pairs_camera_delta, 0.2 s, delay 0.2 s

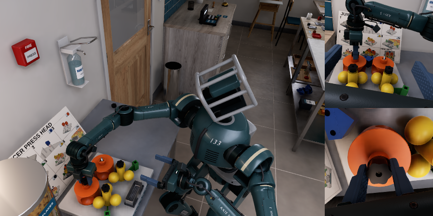R -341 325 1088, -3 77 64, 97 16 -15, 34. L -43 232 957, -90 -25 36, 44 -48 76, 110. Base. Camera 1078, 4 -78 -62

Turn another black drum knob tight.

R: position x=-1 y=+0 z=+0 rotation rx=+0.4 ry=-0.2 rz=+0.3 grip=+12 | L: position x=+0 y=+0 z=+0 | base forward=+0 left=+0 turn_left=+0.0
